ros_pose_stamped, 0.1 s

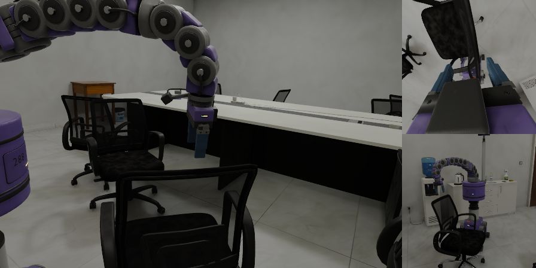R 673 -170 963, -1 17 -98, 2 -98 -18, 80. Base. Camera 513 -841 1182, 24 94 -26, 97 -24 5
pose: {position: {x: 0.6730, y: -0.1701, z: 0.9630}, orientation: {x: -0.996, y: -0.013, z: 0.003, w: 0.088}}
gripper: {position: 0.0800}
base: {forward: 0.0000, left: 0.0000, turn_left: 0.000}

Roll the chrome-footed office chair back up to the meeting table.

pose: {position: {x: 0.6732, y: -0.1721, z: 0.9554}, orientation: {x: -0.995, y: -0.013, z: 0.001, w: 0.098}}
gripper: {position: 0.0660}
base: {forward: 0.0000, left: 0.0003, turn_left: 0.000}
